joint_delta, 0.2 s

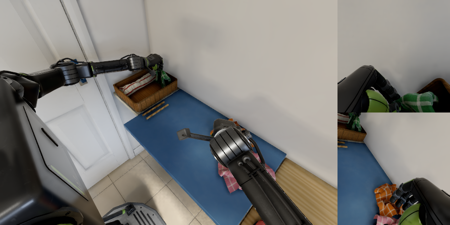R joints 77 55 -86 123 47 -54 49, 469 -122 200, 13 8 -99, 85 50 15, 41, tips 15 19 124, 21 75 125, 4 75 125, -13 75 121, -28 78 109. L joints 54 51 -62 67 14 -28 53, 689 441 138, 45 22 -86, -88 -4 -47, 1, tips 12 -37 124, 18 -53 126, 4 -52 125, -13 -46 122, -28 -49 109. Torso joints 477. Base. Camera 162 -265 669, 44 54 -72, 75 -66 -4

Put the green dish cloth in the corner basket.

R500500500500500500500501t500500500i500500500m500500499l500499500 L492500499472530562500499t505478491i501515494m500506497r500499500l500499500 B500500500
